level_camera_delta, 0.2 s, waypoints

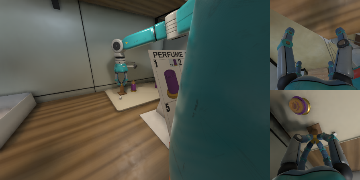R -85 186 545, 0 100 0, -60 0 -80, 17, tips 0 -15 123, 15 0 123, 0 15 123, -15 0 122. L -276 94 -52, 0 100 0, 51 0 86, 126, tips 0 73 123, 73 0 123, 0 -73 123, -73 0 123. Base. Head -60 23. Camera 259, 0 39 92, 100 0 0

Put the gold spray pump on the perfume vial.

R499480500500500500485t500511494i484500491m500483491r516500491 L500500500 B500500500 E500500
